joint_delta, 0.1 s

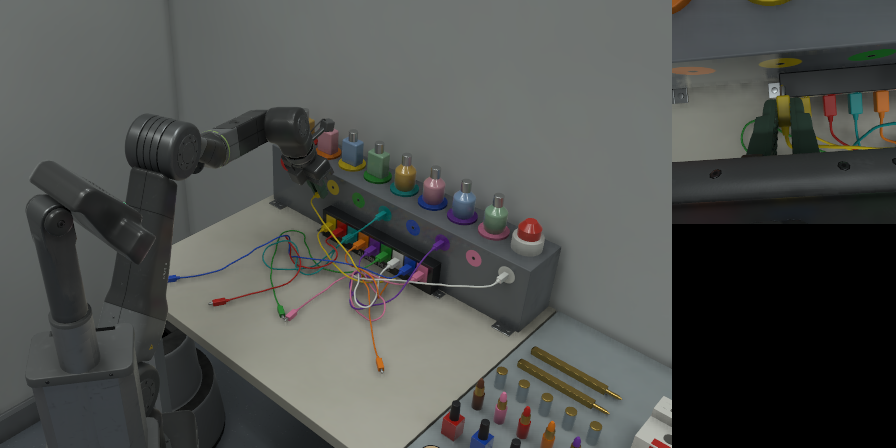R joints 35 37 63 -11 56 24, 546 -454 135, 25 -36 -90, -81 -58 0, 11. Torso joints 333. Base. Camera -969 -167 1068, 81 -18 -55, -20 -98 2

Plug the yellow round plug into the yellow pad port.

R504516474503509493489 B500500500
